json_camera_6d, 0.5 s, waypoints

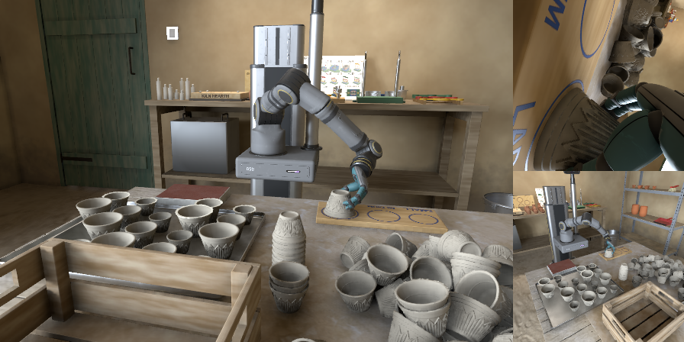R 238 83 993, -81 57 -11, 29 23 -93, 62, tips 13 3 105, 18 79 106, 4 75 106. Base. Camera 379, 0 -97 -25
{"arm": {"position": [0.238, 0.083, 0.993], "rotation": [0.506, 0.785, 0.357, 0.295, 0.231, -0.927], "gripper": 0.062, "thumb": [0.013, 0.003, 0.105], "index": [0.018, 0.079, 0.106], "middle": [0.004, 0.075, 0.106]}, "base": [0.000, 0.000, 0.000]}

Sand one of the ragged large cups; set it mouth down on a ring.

{"arm": {"position": [0.230, 0.059, 0.992], "rotation": [0.611, 0.739, 0.284, 0.164, 0.232, -0.959], "gripper": 0.071, "thumb": [0.012, -0.003, 0.104], "index": [0.018, 0.084, 0.105], "middle": [0.003, 0.082, 0.106]}, "base": [0.000, 0.000, 0.000]}
